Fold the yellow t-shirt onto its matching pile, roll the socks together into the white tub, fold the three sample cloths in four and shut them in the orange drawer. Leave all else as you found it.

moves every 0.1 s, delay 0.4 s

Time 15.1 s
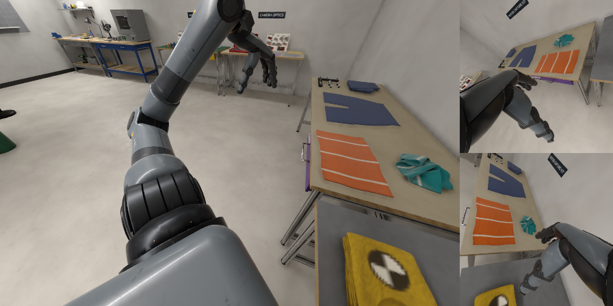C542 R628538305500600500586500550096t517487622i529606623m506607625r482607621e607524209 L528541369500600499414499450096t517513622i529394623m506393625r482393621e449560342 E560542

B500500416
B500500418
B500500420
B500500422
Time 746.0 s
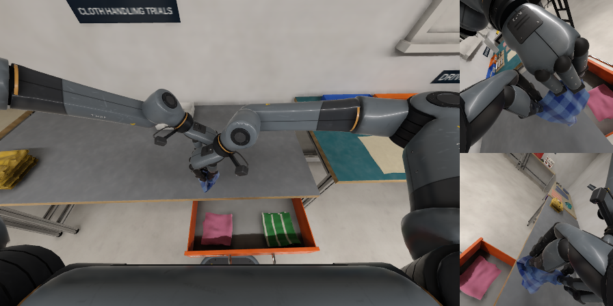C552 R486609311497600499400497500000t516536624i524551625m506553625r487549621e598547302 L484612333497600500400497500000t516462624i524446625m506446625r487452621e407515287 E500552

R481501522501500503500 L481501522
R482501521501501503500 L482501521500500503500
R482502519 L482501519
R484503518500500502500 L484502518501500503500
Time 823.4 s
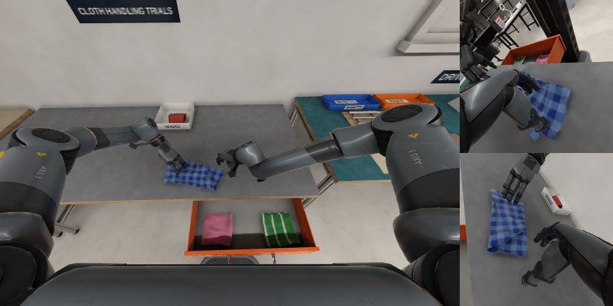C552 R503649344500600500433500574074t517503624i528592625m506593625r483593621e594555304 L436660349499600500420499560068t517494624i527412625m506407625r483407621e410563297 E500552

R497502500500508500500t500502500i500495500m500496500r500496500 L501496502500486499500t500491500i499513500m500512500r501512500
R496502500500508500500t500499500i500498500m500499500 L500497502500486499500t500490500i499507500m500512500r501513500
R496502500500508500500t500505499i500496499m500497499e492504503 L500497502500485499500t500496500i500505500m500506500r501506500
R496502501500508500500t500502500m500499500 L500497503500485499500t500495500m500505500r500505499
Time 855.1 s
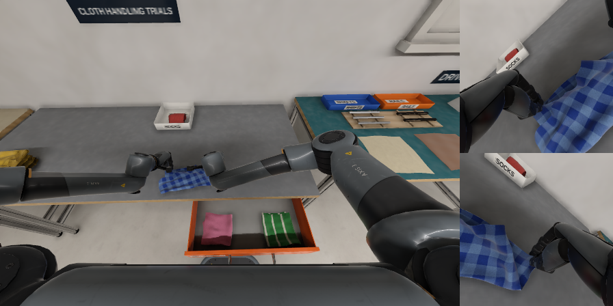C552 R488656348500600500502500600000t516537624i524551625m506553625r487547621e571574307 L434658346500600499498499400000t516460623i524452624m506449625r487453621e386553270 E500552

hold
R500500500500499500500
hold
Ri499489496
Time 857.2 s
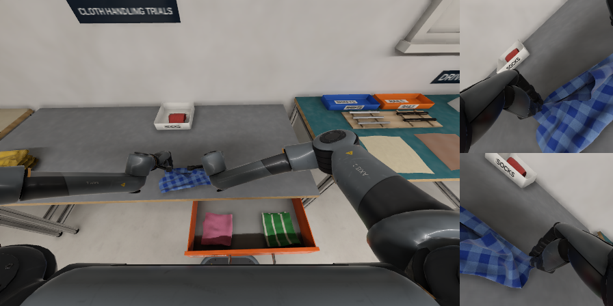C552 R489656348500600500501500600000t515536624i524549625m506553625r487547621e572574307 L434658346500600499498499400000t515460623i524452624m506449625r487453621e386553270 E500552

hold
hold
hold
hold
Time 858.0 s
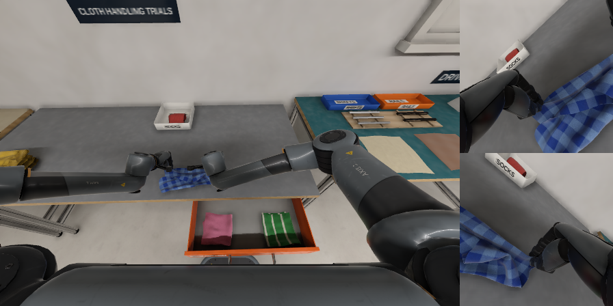C552 R489656348500600500501500600000t515536624i524549625m506553625r487547621e572574307 L434658346500600499498499400000t515459623i524452624m506449625r487453621e386553270 E500552

hold
hold
Li499509496
hold
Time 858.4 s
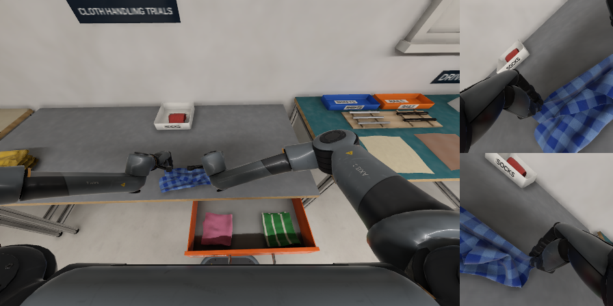C552 R489656348500600500501500600000t515536624i524549625m506553625r487547621e572574307 L434658346500600499498499400000t515459623i524452624m506449625r487453621e386553270 E500552

Lt504486495
hold
hold
R500494501e500493503 L501494502
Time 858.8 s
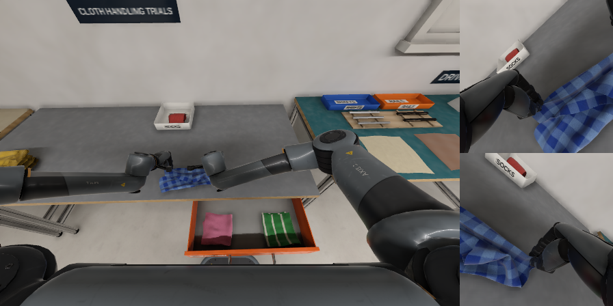C552 R489656348500600500501500600000t515536624i524549625m506553625r487547621e572574307 L434658346500600499498499400000t514459623i524452624m506449625r487453621e386553270 E500552

R501487502 L501488504501500500500
R501482502500499500500 L501484505501499500500
R502481502 L502482506
R503480504500499500500e505494501 L503480507e501487503
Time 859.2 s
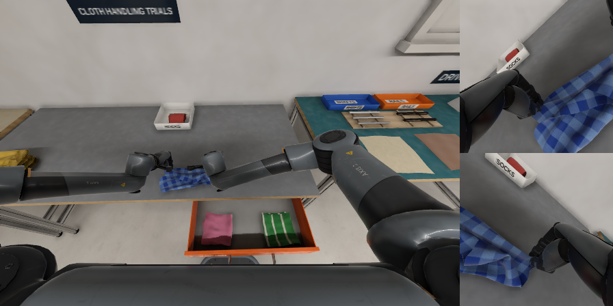C552 R489656348500600500501500600000t515536624i524549625m506553625r487547621e572574307 L434658346500600499498499400000t514459623i523453624m506449626r487453621e386553270 E500552

R503478505e506485503 L504479508500499501500
R504478506 L505478508
R505476508 L506477508500500500500
R507475509 L506475509
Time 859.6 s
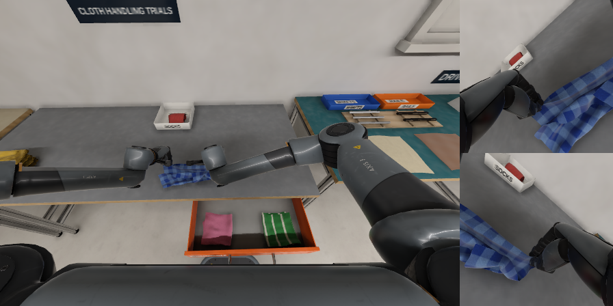C552 R489648350500600500500500600000t515536624i524549625m506553625r487547621e574569308 L435650349500600500499500400000t514459623i523453624m506448626r487453621e386550270 E500552

R508474510 L508474510
R510475512 L510474511
R511475512 L511474511
R512474512e510482499 L512474511e506488507
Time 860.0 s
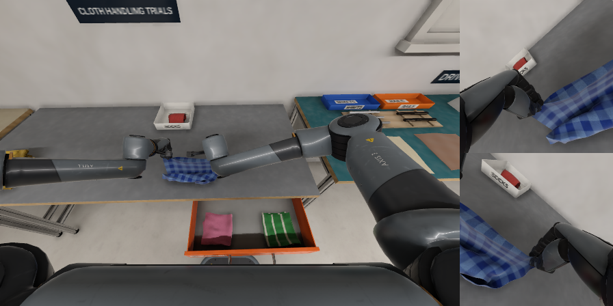C552 R491638353500600500500500600000t515536624i524549625m506553625r487547621e577564309 L437641352500600500500500400000t514459623i523453624m506448626r487453621e387544270 E500552

R513475511e510483499 L514475510
R515475510e513485497 L516475509
R517476510e513485497 L517476509
R519477510 L519477509
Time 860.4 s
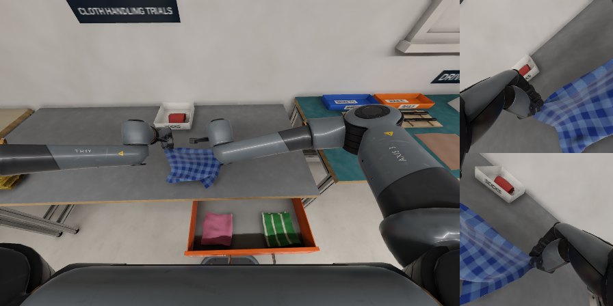C552 R495627357500600500500500600000t515536624i524549625m506553625r487547621e581558309 L441630357500600500500500400000t514459623i523453624m506448626r487453621e388540272 E500552

R519478509 L520478509
R520480509 L520478509
R520482508 L520481508
R520484507 L520484507
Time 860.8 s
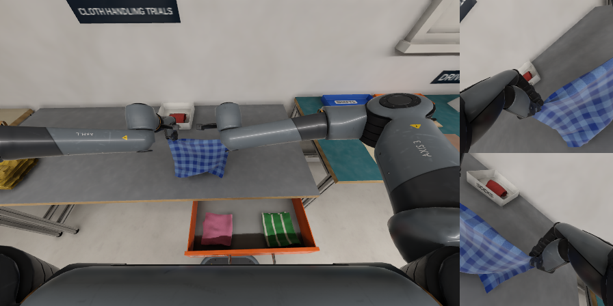C552 R502617362500600500500500600000t515536624i524549625m506553625r487547621e587550308 L448619362500600501500501400000t514459623i523453624m506448626r487453621e390535275 E500552

R520486506 L521486506
R520488505 L520488505e511492512
R520489505 L520488505e511493512
R520490505 L519490504
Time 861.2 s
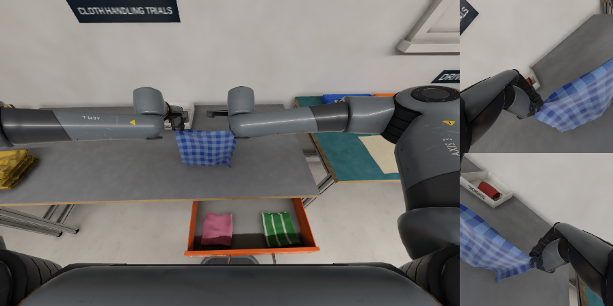C552 R511608366500600500500500600000t515536624i524549625m506553625r487547621e594546305 L457610366500600501500501400000t513459623i523454623m506448626r487453621e394533280 E500552

R518492504 L518492503
R516494503 L516493503
R514495503 L514495503
R508497502 L508497502
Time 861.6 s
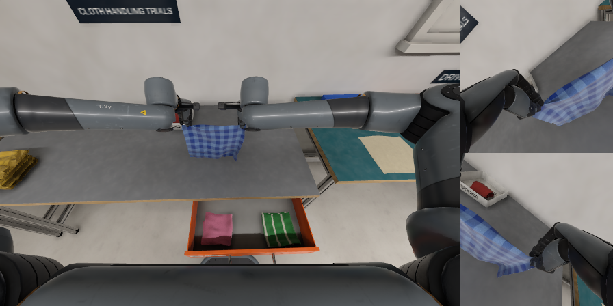C552 R519604368500600500500500600000t515536624i524549625m506553625r487547621e600543301 L465606368500600501500501400000t513459622i523454623m506448626r487453621e398531285 E500552

hold
R500499500 L500499500
Re499495500
hold
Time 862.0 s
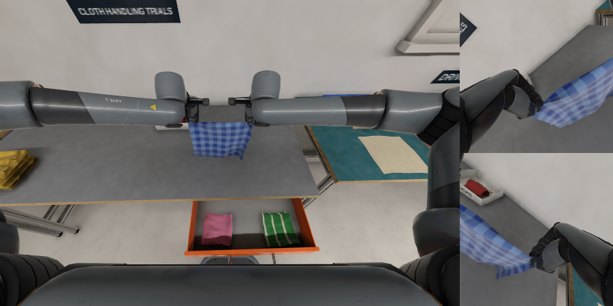C552 R526601370500600500500500600000t515536624i524549625m506553625r487547621e604541298 L472603370499600500500500400000t513458622i523454623m506447626r487453621e402531289 E500552

hold
hold
hold
hold
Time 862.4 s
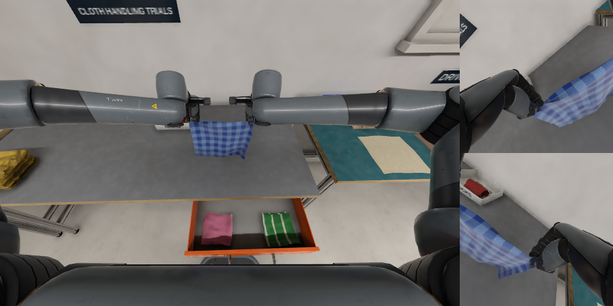C552 R526601370500600500500500600000t515536624i524549625m506553625r487547621e605540298 L472603370500600501500501400000t513458622i523454623m506447626r487453621e403531290 E500552

hold
hold
hold
hold
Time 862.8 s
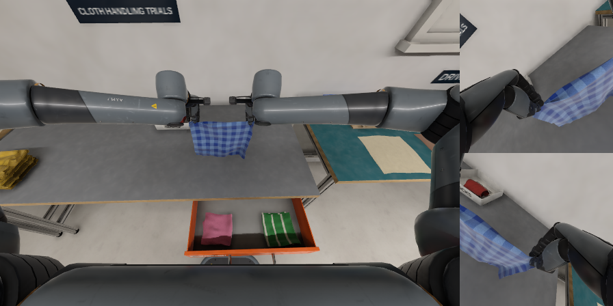C552 R526601370500600500500500600000t515536624i524549625m506553625r487547621e604539298 L472603370500600501500501400000t513458622i523455623m506447626r487453621e402531290 E500552

hold
hold
hold
hold
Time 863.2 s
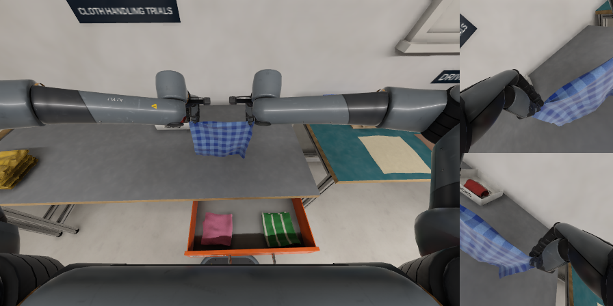C552 R526601370500600500500500600000t515536624i524549625m506553625r487547621e604539298 L472603370500600501500501400000t513458622i523455623m506447626r487453621e402531290 E500552

hold
hold
hold
hold
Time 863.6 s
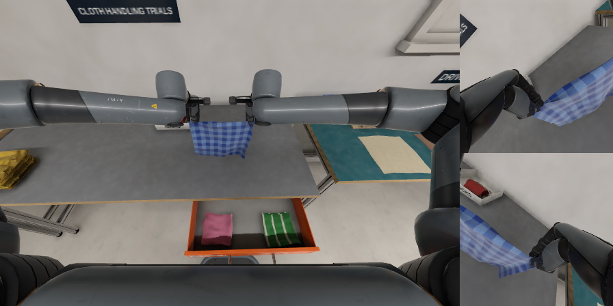C552 R526601370500600500500500600000t515536624i524549625m506553625r487547621e604539298 L472603370500600501500501400000t513458622i523455623m506447626r487453621e403531290 E500552

hold
hold
hold
hold
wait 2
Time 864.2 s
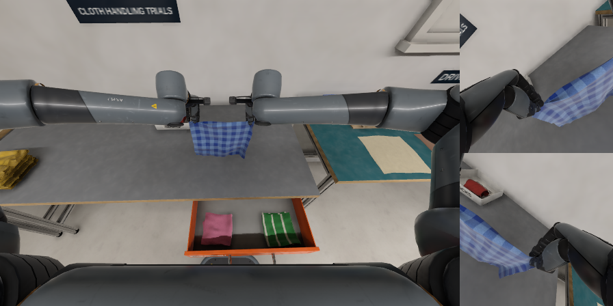C552 R526601370500600500500500600000t515536624i524549625m506553625r487547621e604539298 L472603370500600501500501400000t513458622i523455623m506447626r487453621e403531290 E500552

hold
hold
hold
hold
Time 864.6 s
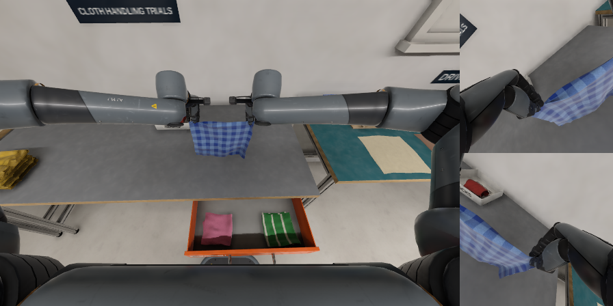C552 R526601370500600500500500600000t515536624i524549625m506553625r487547621e604539298 L472603370500600501500501400000t513458622i523455623m506447626r487453621e402531290 E500552

hold
hold
hold
hold
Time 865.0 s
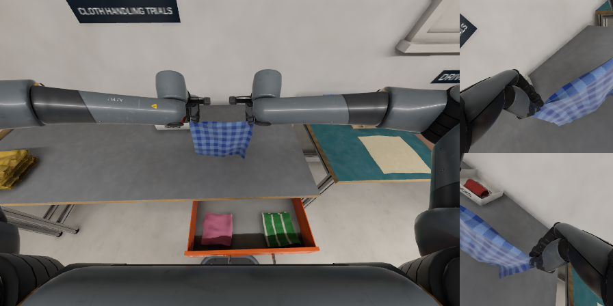C552 R526601370500600500500500600000t515536624i524549625m506553625r487547621e604539298 L472603370500600501500501400000t512458622i523456623m506447626r487453621e402531290 E500552

hold
hold
hold
hold
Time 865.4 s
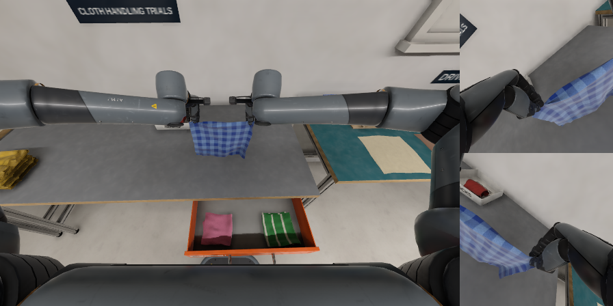C552 R526601370500600500500500600000t515536624i524549625m506553625r487547621e604539298 L472603370500600501500501400000t512458622i523456623m506447626r487453621e402531290 E500552

hold
hold
hold
hold
hold
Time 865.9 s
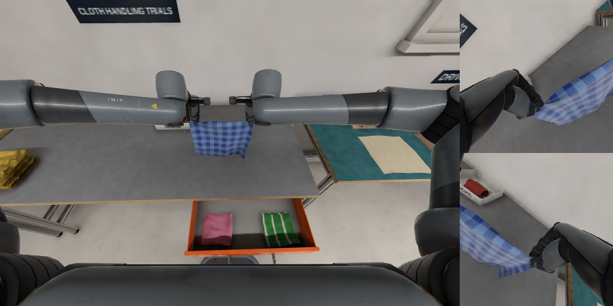C552 R526601370500600500500500600000t515536624i524549625m506553625r487547621e604539298 L472603370500600501500501400000t512458622i523456623m506447626r487453621e402531290 E500552

hold
hold
Lt506490497i500502499m500505497r500496500
Li500501499
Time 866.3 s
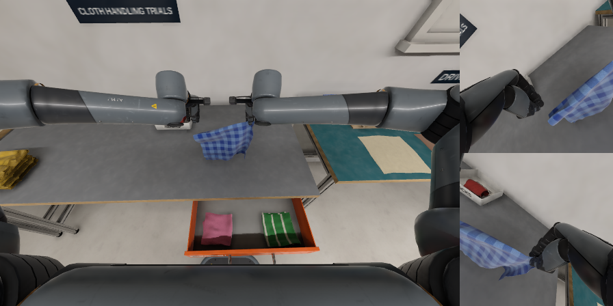C552 R526601370500600500500500600000t515536624i524549625m506553625r487547621e604539298 L472603370500600501500501400000t512457622i523456623m506449626r487453621e402531290 E500552

Lt506489496
Lt506491497
Lt504499500i500498501m500503498
Lt503502500i500496501m500502498
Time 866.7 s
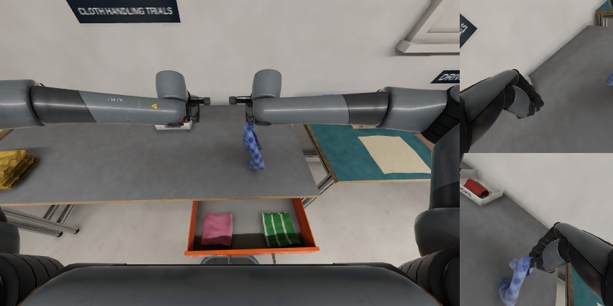C552 R526601370500600500500500600000t515537624i524549625m506553625r487547621e604539298 L472603370500600501500501400000t512456622i523455623m506447626r487451621e402531290 E500552

Lt503502500
hold
Lt503501500i500497501m500502499
Li500496501
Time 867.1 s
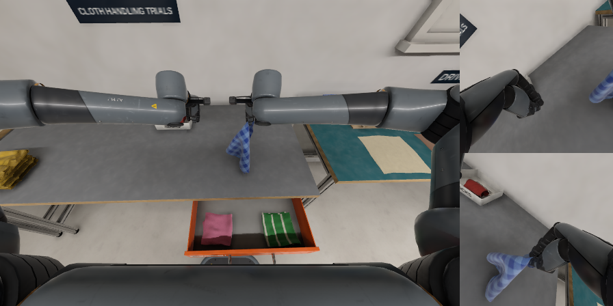C552 R526601370500600500500500600000t515537624i524549625m506553625r487547621e604540298 L472603370500600501500501400000t513457622i523453623m506447626r487449621e402531290 E500552

Lt502501500
Lt502501500i500497501
Lm500502499
hold
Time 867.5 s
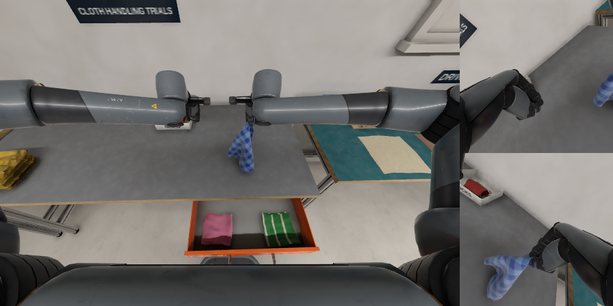C552 R526601370500600500500500600000t515537624i524549625m506553625r487547621e604540298 L472603370500600501500501400000t513458621i524452623m506447625r487449621e402531290 E500552

hold
Li500501500m500502499
Lt501499500
hold
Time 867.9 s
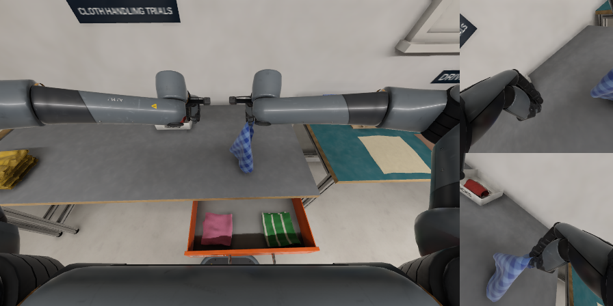C552 R526601370500600500500500600000t515537624i524549625m506553625r487547621e604540298 L472603370500600501500501400000t514459622i524448624m506448625r487449621e402531290 E500552

Lm500502499
hold
Lt501498500
Li500501499
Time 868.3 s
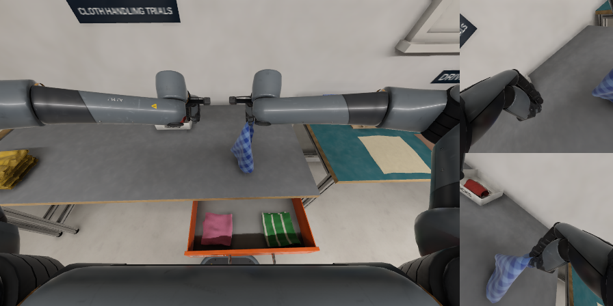C552 R526601370500600500500500600000t515537624i524549625m506553625r487547621e604540298 L472603370500600501500501400000t514460622i524449624m506448625r487449621e402531290 E500552

hold
Lt501498500i500502500
hold
hold
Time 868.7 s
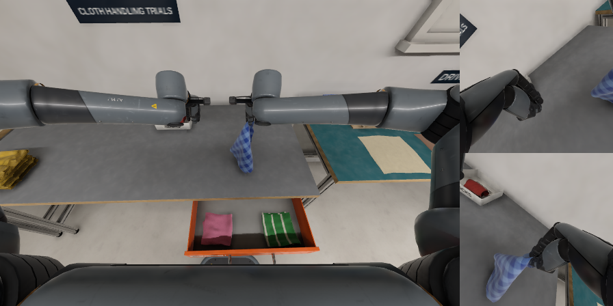C552 R526601370500600500500500600000t515537624i524549625m506553625r487547621e604540298 L472603370500600501500501400000t515459622i524449624m506448625r487449621e402531290 E500552

Li500502499
hold
hold
hold
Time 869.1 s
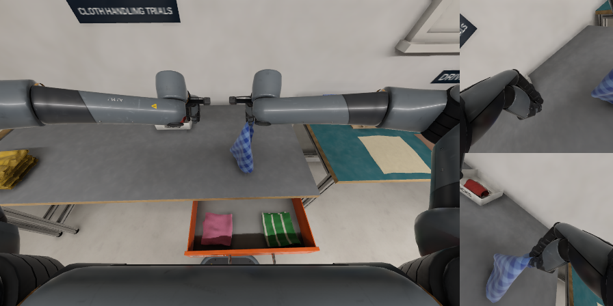C552 R526601370500600500500500600000t515537624i524550625m506553625r487547621e604540298 L472603370500600501500501400000t515459622i524449625m506448625r487449621e402531290 E500552

hold
hold
hold
hold
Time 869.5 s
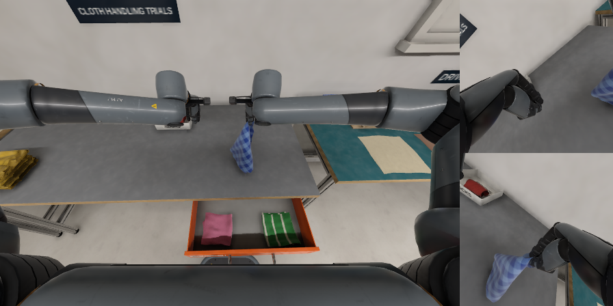C552 R526601370500600500500500600000t515537624i524550625m506553625r487547621e604540298 L472603370500600501500501400000t515459622i524449624m506448625r487449621e402531290 E500552

hold
Lt501497500
hold
hold
hold
Li500503499
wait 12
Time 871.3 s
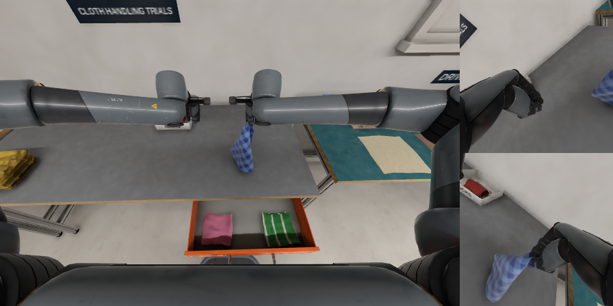C552 R526601370500600500500500600000t515537624i524550625m506553626r487547621e604540298 L472603370500600501500501400000t515459623i524449625m506448625r487449621e402531290 E500552

hold
hold
Li500502499
Lt501498499
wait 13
R500497499500497500500 L498502498500503500500t501500500i500500501m500499500r500497500
R501493498500494500500 L496504497500506500500t501512502i501488502m500488501r499491501
R502490497500493500500 L494506496500507500500t500526502i502475502m500475502r498473501
R501489497500493500500 L494507495499508500500t501530500i503471499m500473500r497471500
R501489497500492500500 L493508494499509500500i502479498m500483499
R501488497500491500500 L493508494500510500500i501488497m500489498r499490499
